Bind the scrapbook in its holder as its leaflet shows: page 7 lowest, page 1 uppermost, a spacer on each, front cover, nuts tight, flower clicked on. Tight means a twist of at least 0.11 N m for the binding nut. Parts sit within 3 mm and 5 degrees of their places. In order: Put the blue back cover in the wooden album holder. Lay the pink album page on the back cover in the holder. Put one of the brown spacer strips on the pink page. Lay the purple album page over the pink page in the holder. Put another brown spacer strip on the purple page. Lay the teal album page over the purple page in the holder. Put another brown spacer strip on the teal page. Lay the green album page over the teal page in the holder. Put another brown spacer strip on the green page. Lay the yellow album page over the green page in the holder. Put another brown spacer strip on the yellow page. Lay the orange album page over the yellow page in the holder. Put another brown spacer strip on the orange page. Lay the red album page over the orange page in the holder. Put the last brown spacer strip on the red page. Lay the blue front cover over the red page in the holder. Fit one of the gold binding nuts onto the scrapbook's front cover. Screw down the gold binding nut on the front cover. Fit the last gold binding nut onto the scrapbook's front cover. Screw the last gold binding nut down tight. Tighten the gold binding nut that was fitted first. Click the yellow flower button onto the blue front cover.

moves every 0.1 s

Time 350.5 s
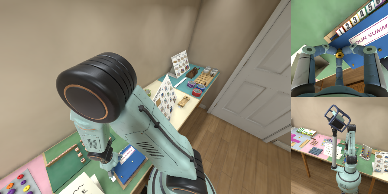C542 R454669291502600499594497467017t500484631i515507632m485508632e481524289

R500496500
R500492499
R500489499m504497497
R500488500
R500490500
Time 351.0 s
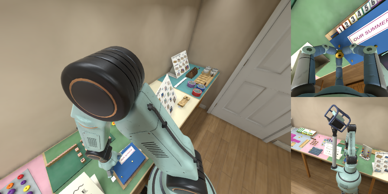C542 R454664290502600499594497467017t500484631i515507632m485507632e485521288

R500494500
hold
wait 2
R500501500
R500502501
R500504502
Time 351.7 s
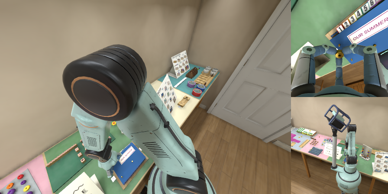C542 R454664291502600499594497467017t500484631i515507632m485507632e486521288

R500505502
R499505502i496499499m505499498
R499505502
R500506501
R500506501
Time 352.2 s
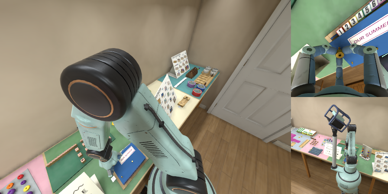C542 R454667291503600498594497467017t500484631i515508633m486508632e483523289

R500505501i495498497
R500505501t500502499
R500505500m504497497
R500505500
R500505500
